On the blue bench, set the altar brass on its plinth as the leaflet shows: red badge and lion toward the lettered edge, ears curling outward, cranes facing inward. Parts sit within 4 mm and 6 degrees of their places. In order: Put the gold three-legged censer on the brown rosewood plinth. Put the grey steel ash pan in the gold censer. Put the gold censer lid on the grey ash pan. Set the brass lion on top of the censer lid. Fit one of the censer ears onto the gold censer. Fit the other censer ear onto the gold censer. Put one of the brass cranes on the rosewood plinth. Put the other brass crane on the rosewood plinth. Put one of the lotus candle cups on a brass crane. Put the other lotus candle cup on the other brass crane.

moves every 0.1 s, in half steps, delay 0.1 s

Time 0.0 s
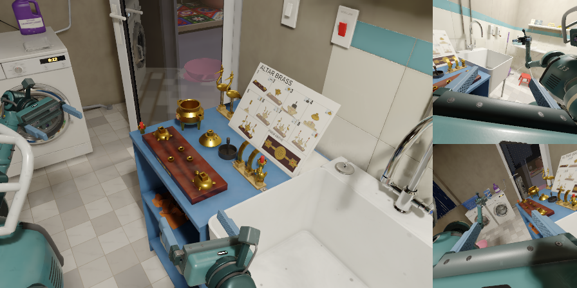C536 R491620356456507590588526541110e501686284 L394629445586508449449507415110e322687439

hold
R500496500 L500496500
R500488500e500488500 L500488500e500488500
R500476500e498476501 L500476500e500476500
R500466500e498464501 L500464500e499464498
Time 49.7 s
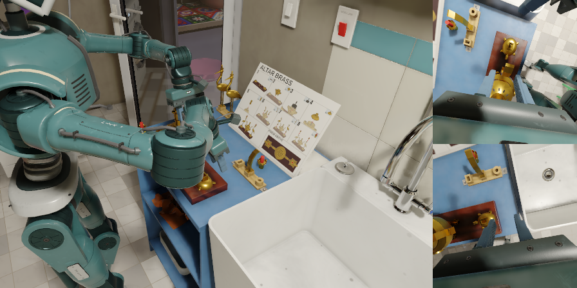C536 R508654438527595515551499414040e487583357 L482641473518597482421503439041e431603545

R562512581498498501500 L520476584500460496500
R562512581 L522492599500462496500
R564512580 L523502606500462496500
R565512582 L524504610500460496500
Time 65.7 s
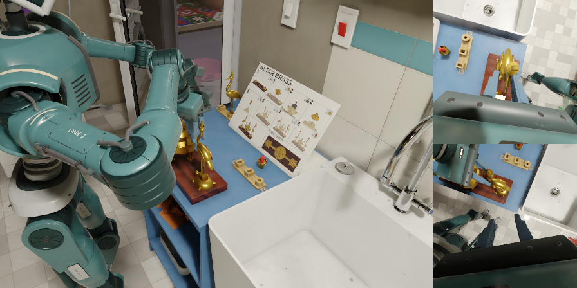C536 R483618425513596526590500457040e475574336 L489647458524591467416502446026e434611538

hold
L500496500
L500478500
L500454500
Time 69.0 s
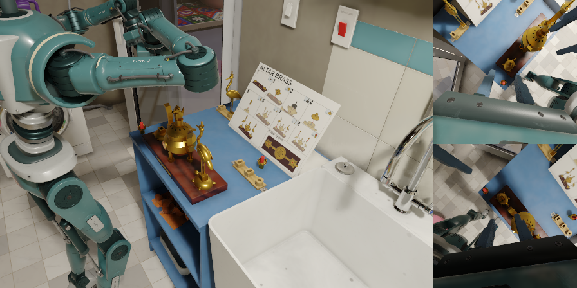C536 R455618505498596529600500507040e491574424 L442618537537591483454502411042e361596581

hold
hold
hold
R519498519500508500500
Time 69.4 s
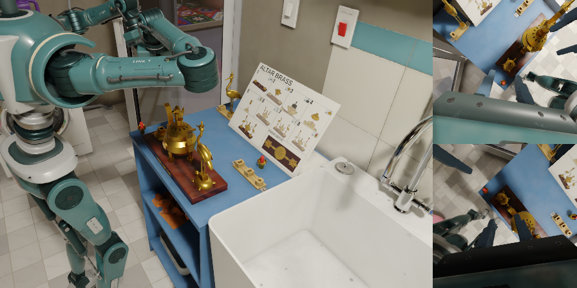C536 R455618505498596529600500507040e491574424 L442618536537592484454502411042e361596581

R538496542502518499500
R559494564503528498500
R575494578503536498500
R583496587503540498500
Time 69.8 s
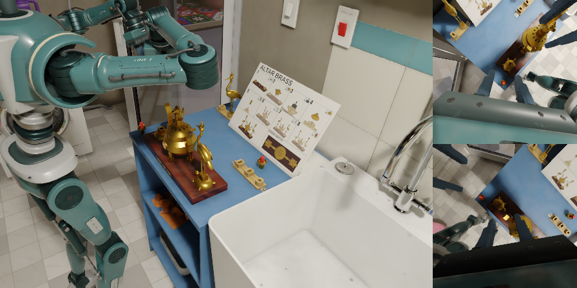C536 R462617512502595530600499496040e492574428 L442618536537592484454502411042e361596581

R584498589503540498500e498492565
R583506587505540497500e495492567
R583514587505540497500
R582524586505540497500
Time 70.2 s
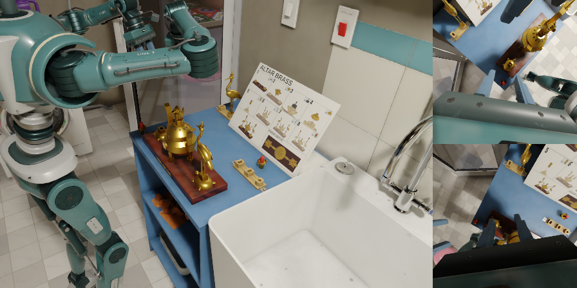C536 R479617530511595530595499468040e491573442 L442618536537592484454502411042e361596581

R581534584505540497500
R579542581505540497500
R576548580505540497500
R576554580504540495500
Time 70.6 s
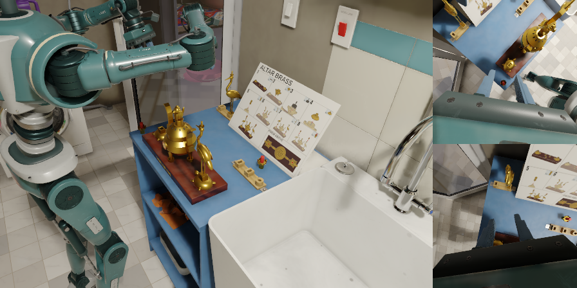C536 R495624547521594528582499442040e488576458 L442618536537592484454502411042e361596581

R574556577504538495500
R566554567505536497500
R556552559505534497500
R535546537505524497500
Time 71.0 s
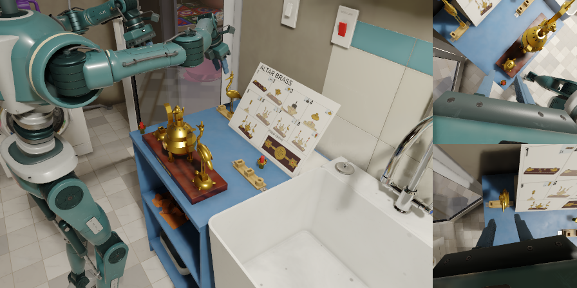C536 R510635563529593523563499422040e480582477 L442618536537592484454502411042e361596581

R515540517502514496500
R507524503
hold
hold
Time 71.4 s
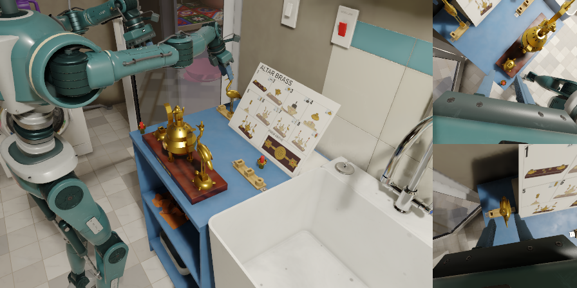C536 R515643567533592520553499415040e473587486 L442618536537592484454502411042e361596581

hold
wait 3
R499518498501502502500
R499536498
R499550498
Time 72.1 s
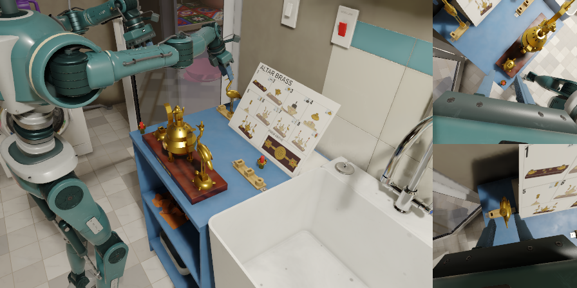C536 R515644567534592521552500415040e473587485 L442618536537592484454502411042e361596581

R500548500
R500546500
R501536502
R498522501
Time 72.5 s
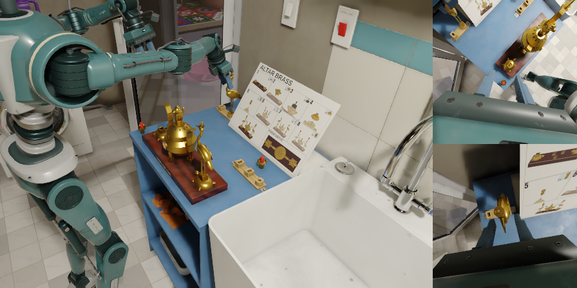C536 R515653567533592520552500415040e471592486 L442618536537592484454502411042e361596581

hold
R500500500
hold
R500500500500500500460
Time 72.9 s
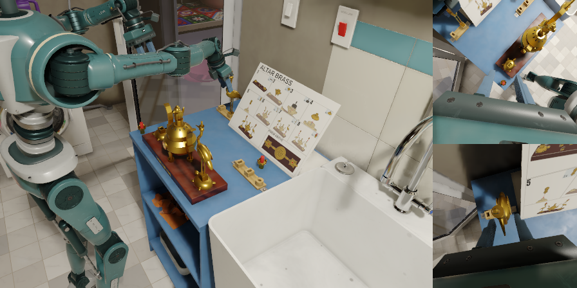C536 R515657567533592520552500415040e471594487 L442618536537592484454502411042e361596581

hold
hold
hold
hold
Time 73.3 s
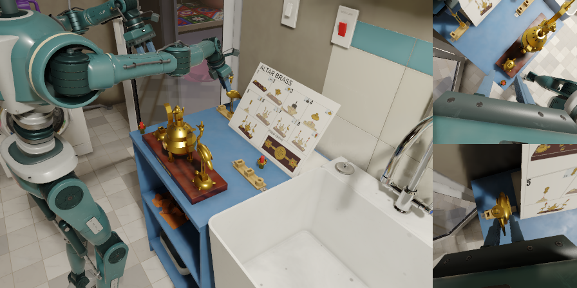C536 R515657567533592520552500415015e471594487 L442618536537592484454502411042e361596581

hold
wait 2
R500496500
R500478500
R500458500502498499500
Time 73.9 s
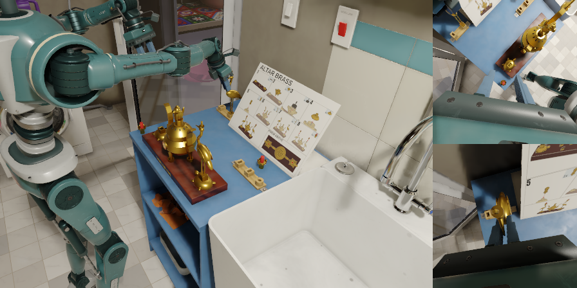C536 R515657567533592520552500415009e471594487 L442618536537592484454502411042e361596581

R494442499502488499500
R485442491500478500500
R470456479500468500500
R454474465500462500500
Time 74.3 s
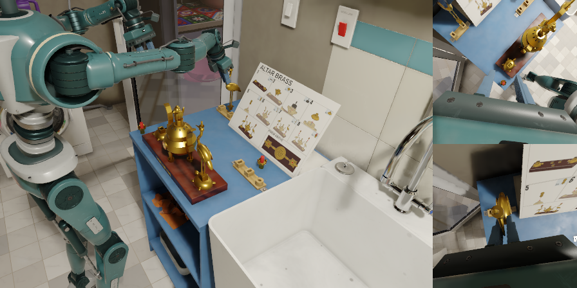C536 R514647567531592523559500419009e475589482 L442618536537592484454502411042e361596581

R445486457500460500500
R440488453500460500500e539484426
R437488452500460500500
R436488450500460500500
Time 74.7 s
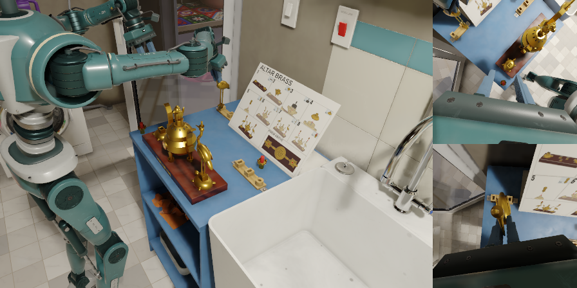C536 R503643558524592531579500438009e485586467 L443618536537592483454502411042e361596581

R436490450500460500500
R439490451500460500500
R437490452500460500500
R436490450501460502500
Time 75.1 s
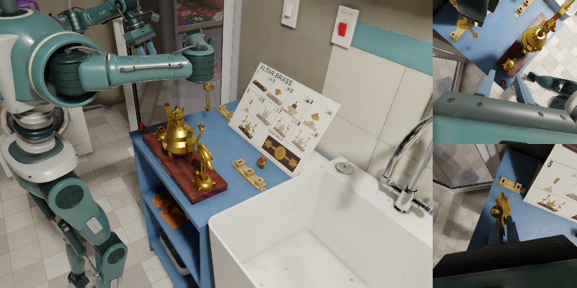C536 R491641548515592536593499463009e490584454 L442618536537592483454502411042e361595581

R437490452501460502500
R438490449500460500500
R438490449500460500500
R438490449500460500500e505492459
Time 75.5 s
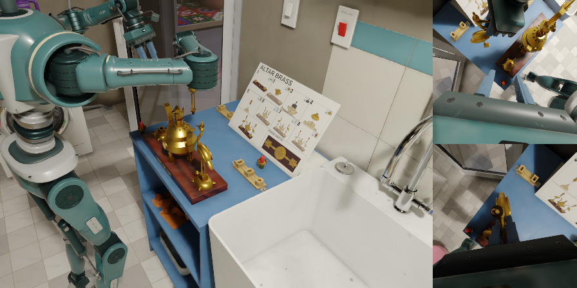C536 R477639538504592539600500491009e492584444 L442618536537592483454502411042e361595581

R436490450501458502500e503492463
R436490450500460500500
R438488449500460500500
R440492450500460500500
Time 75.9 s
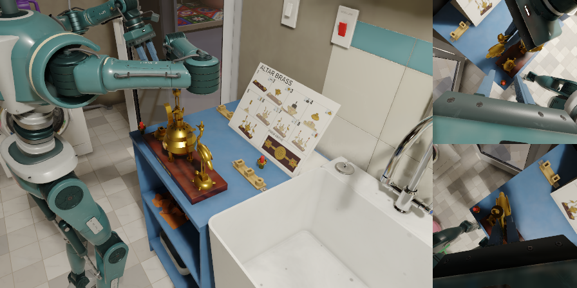C536 R466638529493592538599500517009e492583436 L442618536537592484454502411042e361596581

R447500457501462502500
R457508465501466502500
R476516480500476500500
R490520492500486500500
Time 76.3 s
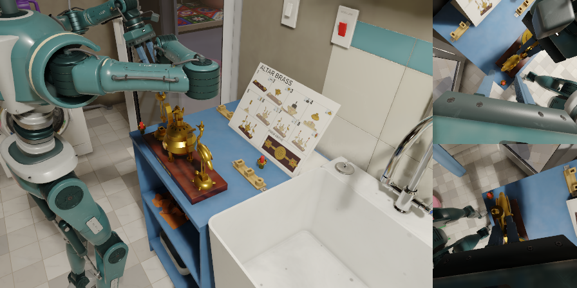C536 R454637519483592535590500544009e492584431 L442618536537592484454502411042e361596581

R497514499
R500504500501498502500
R500498500
hold
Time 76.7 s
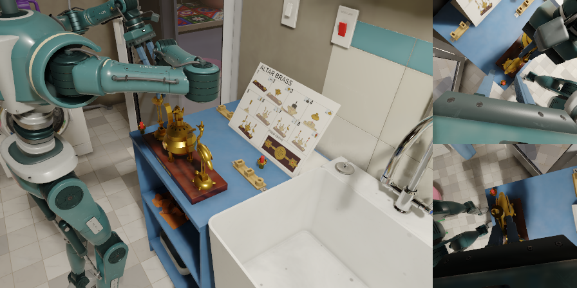C536 R452641518480592533585500552009e492585431 L442618536537592484454502411042e361596581

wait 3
R502502499
R503506501
R503512501
R500514500
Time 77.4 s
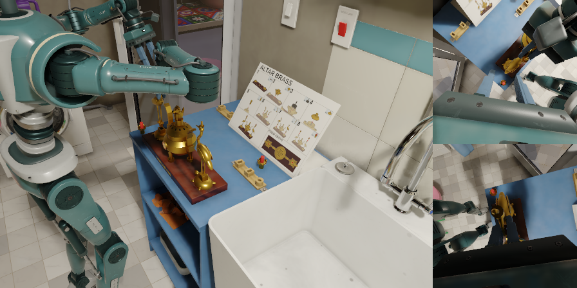C536 R452641518480592533585500552009e492585430 L442618536537592484454502411042e361596581

R499514498
R498514501
R500514500
R500514500
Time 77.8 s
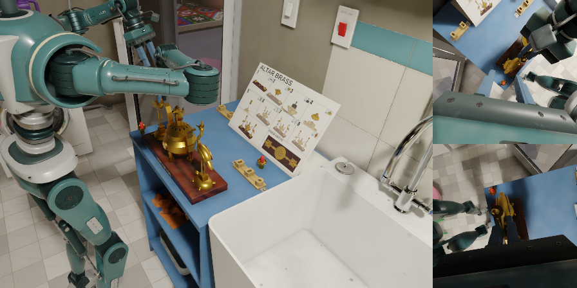C536 R452645518480592533585500552009e492587431 L442618536537592484454502411042e361596581

R500512500
R500508500
R500504500
hold
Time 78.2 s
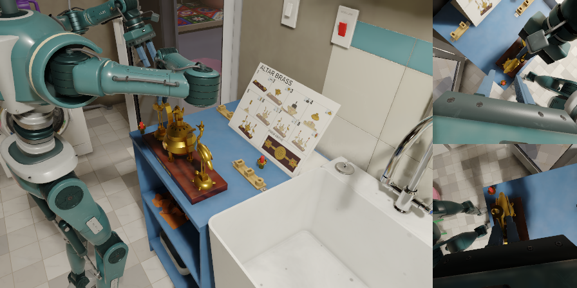C536 R453647518480592533585500552009e492588431 L442618536537592484454502411042e361596581

hold
R500504500500500500533
hold
hold
hold
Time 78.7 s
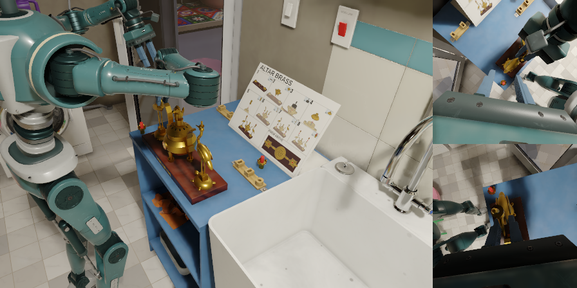C536 R453648518480592533585500552022e492588431 L442618536537592484454502411042e361596581

hold
hold
R500488500e499490503 L497510499500498500500
R500466500500504500500e502478496 L491528501501492502500
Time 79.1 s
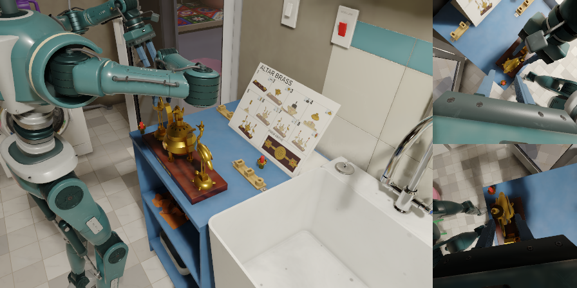C536 R453648518480592533585500552042e492588431 L442618536537592484454502411042e361596581

R505442497498514501500 L481556500499484503500
R512426493496526500500 L474582500500478504500
R523422488496534500500 L471596499502476503500
R534438479496538500500 L469604500502474503500
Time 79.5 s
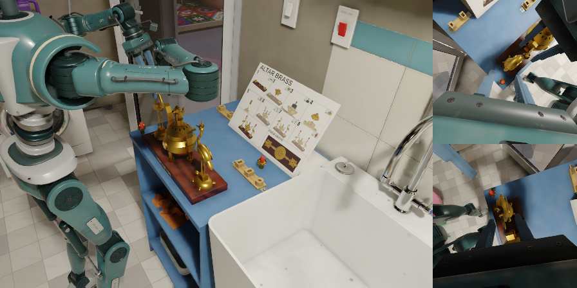C536 R454637517483592534590501544042e492583429 L439628537537592487463502407042e357601581

R548460468497540502500 L469602500500474504500
R562480459496540500500 L468602501500474504500
R571500451496538500500 L468600501500474504500
R580518443497538499500e481502425 L467602500500474504500
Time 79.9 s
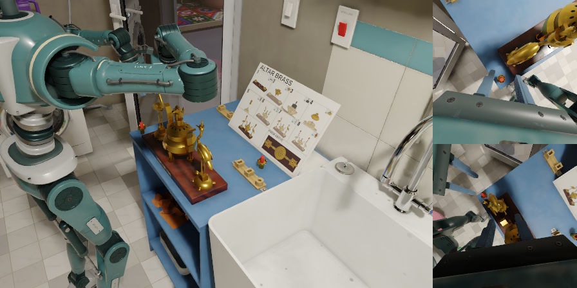C536 R461628512491593536598502520042e491579420 L434647537537593493479501402042e350612580

R588530440497538499500 L469598500502474503500
R594536439496538500500 L474592500502476503500
R597540444496540500500 L481574500502482503500
R601538451496540500500 L491554501501488502500
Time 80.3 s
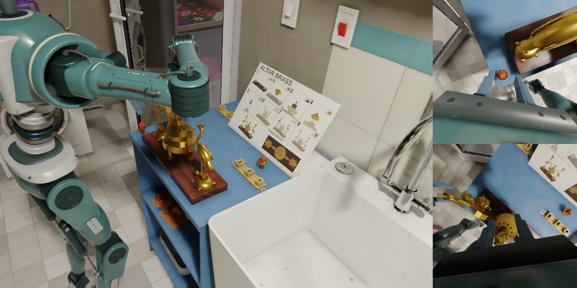C536 R478632500500594535600502492042e487581405 L428667537535594500497501400042e344621577

R602538460496540500500 L498532501
R604538466497538499500 L500512500
R606538474497538499500
R609538479497540499500
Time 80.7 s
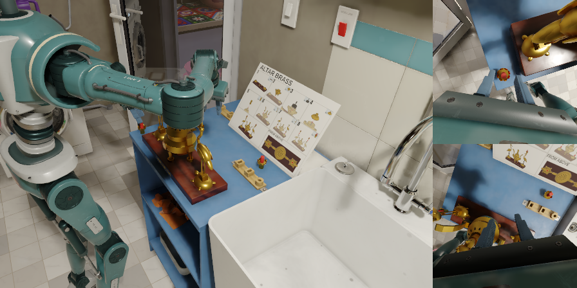C536 R502641489510595530592503461042e484583399 L426677537534594503505501400042e343625575

R612538487496540500500
R611538492496538500500e518504541
R604542496497538499497e521502548
R594550496497540499497
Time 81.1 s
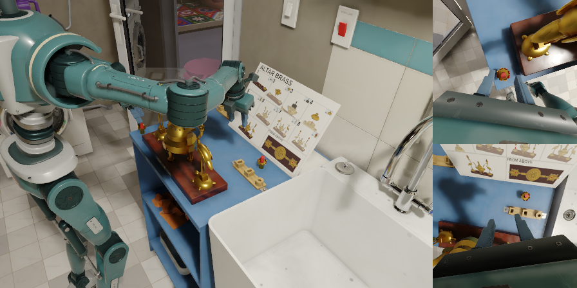C536 R522648486516596525580502440042e486585405 L426677537534594503505501400042e343625575

R580562495497540499500
R564574497497538499500
R546582497497536499500
R528586499497534499500
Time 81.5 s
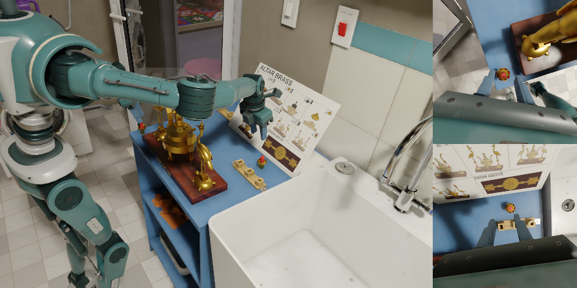C536 R540659484521596517559501420039e490588415 L426677537534594503504501400042e343625575

R514576500497528499500
R506558501498518501500
R501534502500510500500
hold
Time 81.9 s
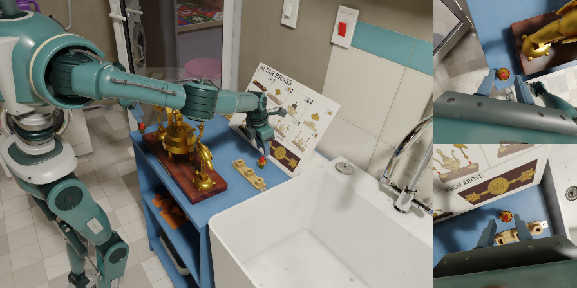C536 R546675484524597510540500408039e491594424 L426677537534594503505501400042e343625575

R498502501
hold
hold
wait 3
L500520500498500501500
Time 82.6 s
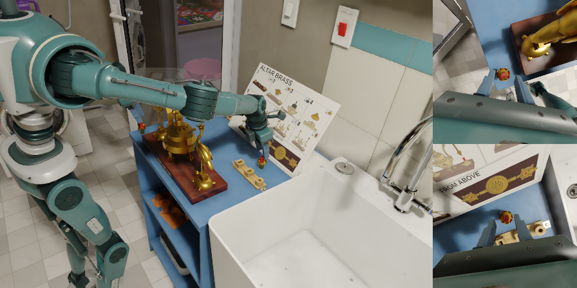C536 R546678484524596510538500407039e491595424 L426677537534594503504501400042e343625575

L499538503
L499544503
L500536500
L499522498
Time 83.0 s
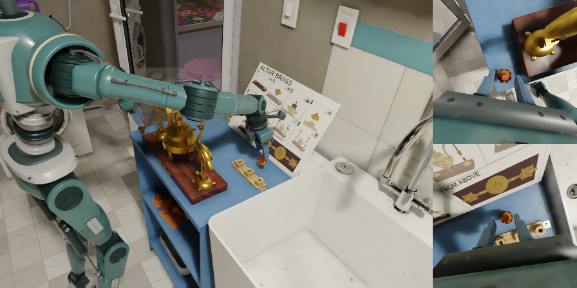C536 R546678484524596510538500407039e491595424 L426683537534594502504501400042e342627574

hold
hold
L498500501500500500460
L500500500500500500460
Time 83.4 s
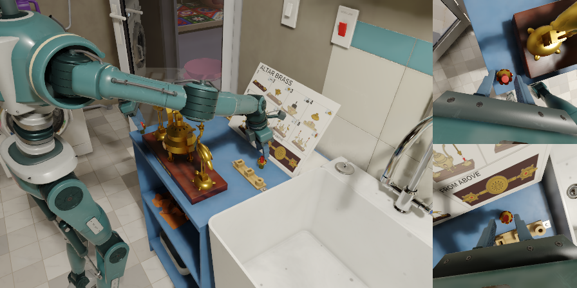C536 R546678484524596510538500407039e491595424 L426686537534594502504501400042e342628573

L500500500500500500460
hold
hold
hold
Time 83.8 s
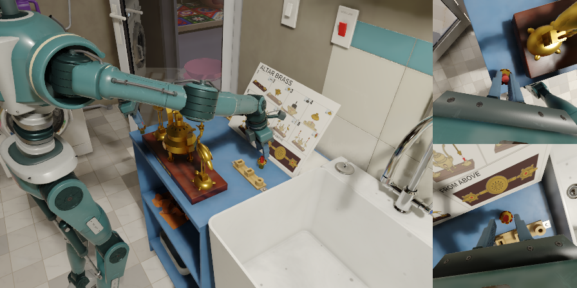C536 R546678484524596510538500407039e491595424 L426686537534594502504501400014e342628573

L501496502
L501478502
L504454500
L510428494
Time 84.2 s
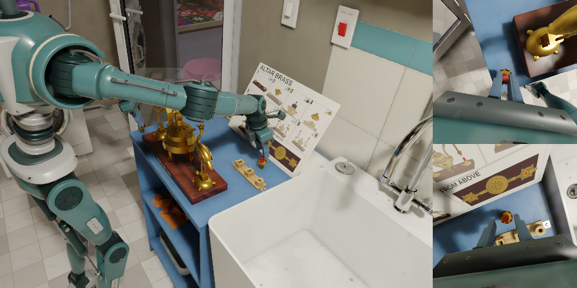C536 R546678484524596510538500407039e491595424 L426684537534594502504501400013e342628574

L519410488
L525398487
L528396485e552456508
L529396482499500503500
